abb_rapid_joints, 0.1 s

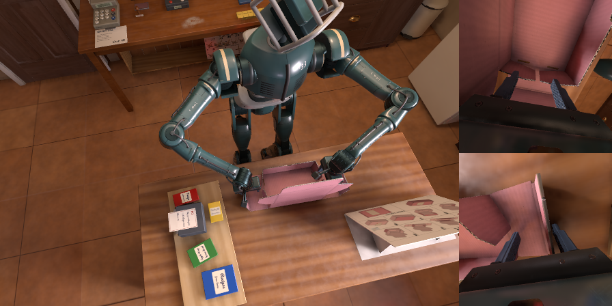R joints 88 50 -112 105 87 -59 58, 439 -198 884, 3 17 -98, -7 -98 -18, 65. L joints 91 32 -103 96 90 -77 -30, 471 119 947, 0 -1 -100, -100 6 0, 66. Torso joints 442. Base. Camera 699 -326 1984, -39 7 -92, 22 98 -2
T_ROB_R: MoveAbsJ [88.1,50.0,-111.6,104.7,87.3,-58.8,58.4], vmax, fine, tool0;
T_ROB_R: g_MoveTo 65.3;
T_ROB_L: MoveAbsJ [90.9,31.9,-102.5,95.8,89.7,-77.3,-29.8], vmax, fine, tool0;
T_ROB_L: g_MoveTo 66.3;
Set_torso [442.4];
Set_base [0.0,0.0,0.0];

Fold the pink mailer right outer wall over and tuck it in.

T_ROB_R: MoveAbsJ [87.3,47.8,-111.1,103.7,87.4,-58.5,59.6], vmax, fine, tool0;
T_ROB_L: MoveAbsJ [89.8,31.9,-103.3,96.1,89.1,-76.4,-29.5], vmax, fine, tool0;
T_ROB_L: g_MoveTo 67.9;
Set_base [0.0,-0.2,0.0];
